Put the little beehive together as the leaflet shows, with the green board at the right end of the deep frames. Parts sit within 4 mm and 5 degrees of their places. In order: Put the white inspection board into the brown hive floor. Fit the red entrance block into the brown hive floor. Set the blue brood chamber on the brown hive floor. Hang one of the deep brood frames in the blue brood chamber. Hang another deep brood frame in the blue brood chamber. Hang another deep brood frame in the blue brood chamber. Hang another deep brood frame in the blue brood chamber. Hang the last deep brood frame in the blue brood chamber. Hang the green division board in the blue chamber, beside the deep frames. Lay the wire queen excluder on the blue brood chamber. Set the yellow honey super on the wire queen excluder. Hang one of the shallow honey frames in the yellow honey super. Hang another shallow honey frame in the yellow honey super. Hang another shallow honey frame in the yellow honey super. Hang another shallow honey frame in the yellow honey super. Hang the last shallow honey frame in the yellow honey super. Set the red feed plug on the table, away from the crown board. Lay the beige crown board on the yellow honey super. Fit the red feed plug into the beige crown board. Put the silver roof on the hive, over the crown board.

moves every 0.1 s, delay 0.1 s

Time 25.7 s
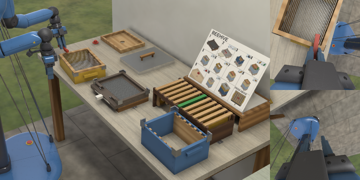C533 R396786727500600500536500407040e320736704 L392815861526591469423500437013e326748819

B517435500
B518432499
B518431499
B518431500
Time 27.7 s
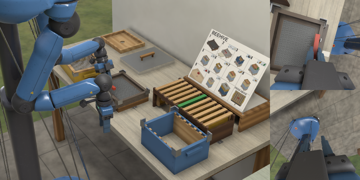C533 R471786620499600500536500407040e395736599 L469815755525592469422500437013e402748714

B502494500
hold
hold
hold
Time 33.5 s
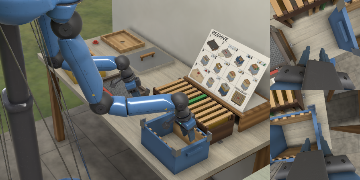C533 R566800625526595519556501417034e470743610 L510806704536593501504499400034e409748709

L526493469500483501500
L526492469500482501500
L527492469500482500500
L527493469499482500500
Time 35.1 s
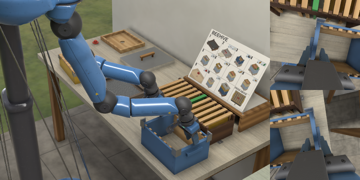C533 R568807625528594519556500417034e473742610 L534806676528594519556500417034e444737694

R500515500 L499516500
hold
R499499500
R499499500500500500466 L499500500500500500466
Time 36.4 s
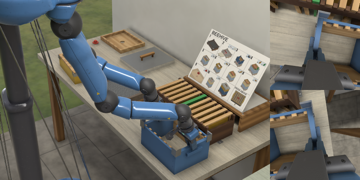C533 R568814625528594519556500417016e474742610 L534814677528594519556500417016e446736693

R500476500 L500476500
R500460500 L500460500
R499449500 L499449500
R499442500 L499443500
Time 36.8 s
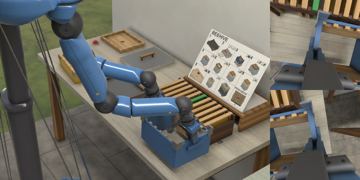C533 R569802625527594519556501417016e473742610 L534802677528594519556500417016e444737694

R499444500 L499444500
R500452500 L500452500
R501462500 L500462500
R501478500 L500478500
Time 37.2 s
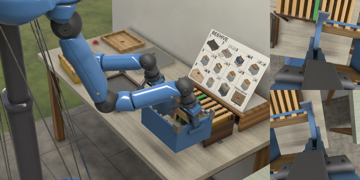C533 R568780625527594519556500417016e474742610 L534780676528594519556500417016e443737694

R500492500 L500492500
R499498500 L499498500
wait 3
R499498500500499499500
R498497500 L498497500
hold
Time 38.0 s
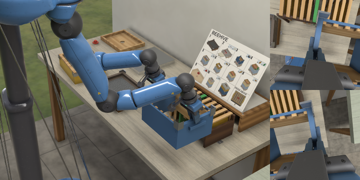C533 R569777625527594519556500417016e475741610 L534777677528594519556500417016e444737694

hold
hold
B500501503
B500502514
B499503528
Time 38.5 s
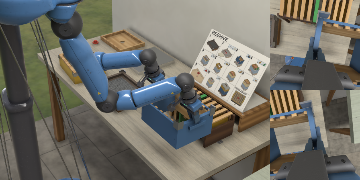C533 R569776626527594519556500417016e475741611 L534776677528594520556500417016e444737694

B498504542
B498506553
B498507562
B497508569
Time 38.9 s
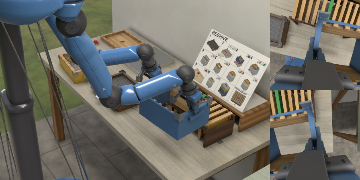C533 R569777647525594522566501425016e478741621 L529777694526594523566500425016e437737700

B497508572
B498508571
B498507567
B497506560
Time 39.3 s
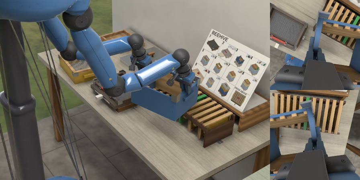C533 R564776686520594527580500441016e481741641 L514777723520594528580500441016e424737709

B498506550
B499505538
B499503525
hold
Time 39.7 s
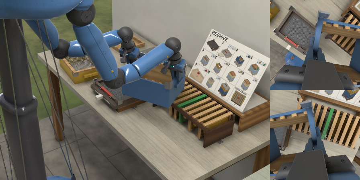C533 R555776713515594530589500454016e480741655 L500776741516594530589500454016e413737714

hold
hold
hold
hold
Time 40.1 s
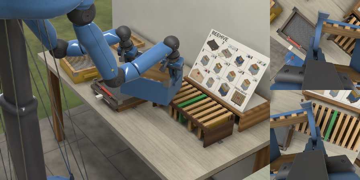C533 R554776715515594530589500455016e479741656 L498776743515594531589500455016e411737714

hold
R490498504500501499500 L492498509500503500500
R482498508500504499500 L486498517500505500500
R475499512500505499500 L481499524500507500500
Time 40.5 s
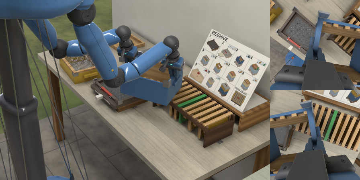C533 R552777716515594530589500454016e478742656 L497777745516594531589500454016e410737714

R471498515500506499500 L479499529500508500500
R469499516501507499500 L478499531500508501500
R469499516501507499500 L478499530500508501500
R469499516501507500500 L479500530500508501500
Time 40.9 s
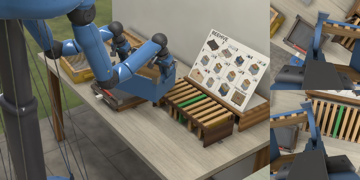C533 R541777722519594528583500444016e471744656 L489777757519594528583500444016e403740718

R470499515501507500500 L480500529500508500500
R470499515501507499500 L480499529500508500500
R469499515500507500500 L480499528500508501500
R469499515500507500500 L480499528500508501500
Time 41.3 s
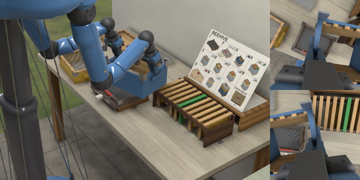C533 R527778730522594525575500434016e465745656 L481777771523594526575500434016e397742722

R470500516501507499500 L481501528501508500500
R470504515501506499500 L482504527501508500500
R471508514500506500500 L483509526500508501500
R472514513500506500500 L484514524500507501500
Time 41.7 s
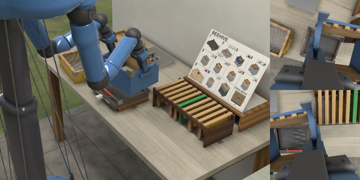C533 R514779737526594522566500425016e461746657 L473779784526594523566500425016e394742726

R474518513500505500500 L485518523501507501500
R478518510500505500500 L487517519501506501500
R483513508500503500500 L490513514501505501500
R490506503500501500500 L494506507
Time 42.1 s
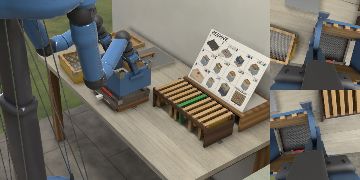C533 R503787743528594519558500418016e458746658 L467787794528594520558500419016e392742729

hold
hold
hold
R502505499 L502505499
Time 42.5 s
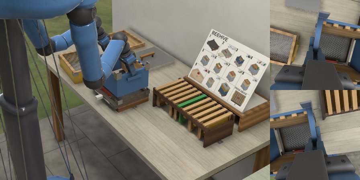C533 R501789745528594519556500417016e458745659 L466789796528594519556500417016e391742730

R503512499 L503513500
R502516499 L502517500
R500516499 L500516500
R499509498 L499509499
